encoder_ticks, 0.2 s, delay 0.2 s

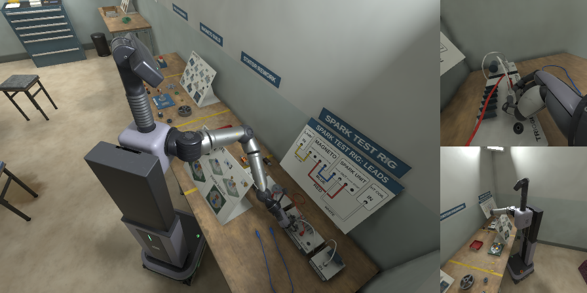R joints 79 36 -44 99 37 28 125, 49 -671 65, 22 -82 -53, -96 -27 2, 3, tips 15 27 90, 16 48 91, 5 38 52, -9 36 47. Torso joints 836. Base. Camera -432 -428 986, 66 19 -73, 30 -95 3
2949,2463,1549,3177,2469,2365,3469,3,15,27,90,16,48,91,5,38,52,-9,36,47,836,0,0,2048

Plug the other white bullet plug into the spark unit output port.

2942,2462,1554,3172,2475,2363,3466,0,17,42,83,18,33,82,5,38,52,-9,36,47,836,0,0,2048
